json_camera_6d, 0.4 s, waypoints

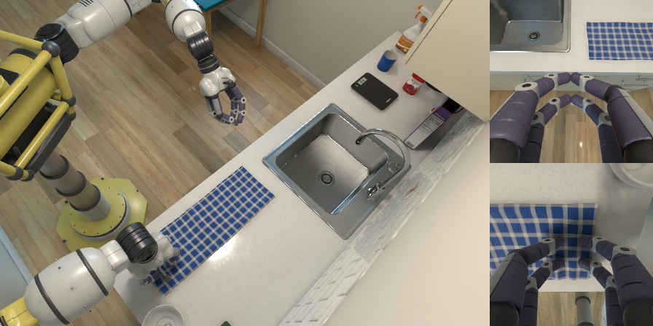R -326 378 1160, -7 46 88, -72 58 -37, 31, tips 30 -28 235, 29 29 235, -29 29 235, -29 -30 235. L -53 -195 1374, 36 78 51, -73 58 -37, 0, tips 30 9 234, 29 -13 234, -29 -11 234, -29 12 234. Camera 2160, 8 -47 -88
{"right": {"position": [-0.326, 0.378, 1.160], "rotation": [0.685, 0.667, -0.293, -0.725, 0.584, -0.366], "gripper": 0.031, "thumb": [0.030, -0.028, 0.235], "index": [0.029, 0.029, 0.235], "middle": [-0.029, 0.029, 0.235], "ring": [-0.029, -0.030, 0.235]}, "left": {"position": [-0.053, -0.195, 1.374], "rotation": [0.588, 0.239, -0.773, -0.726, 0.577, -0.374], "gripper": 0.000, "thumb": [0.030, 0.009, 0.234], "index": [0.029, -0.013, 0.234], "middle": [-0.029, -0.011, 0.234], "ring": [-0.029, 0.012, 0.234]}}

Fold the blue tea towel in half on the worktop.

{"right": {"position": [-0.326, 0.375, 1.152], "rotation": [0.685, 0.667, -0.293, -0.725, 0.585, -0.364], "gripper": 0.034, "thumb": [0.030, -0.028, 0.235], "index": [0.029, 0.031, 0.236], "middle": [-0.029, 0.035, 0.237], "ring": [-0.029, -0.029, 0.235]}, "left": {"position": [-0.053, -0.194, 1.374], "rotation": [0.588, 0.240, -0.773, -0.726, 0.577, -0.373], "gripper": 0.000, "thumb": [0.030, 0.007, 0.233], "index": [0.029, -0.011, 0.233], "middle": [-0.029, -0.008, 0.233], "ring": [-0.029, 0.009, 0.233]}}
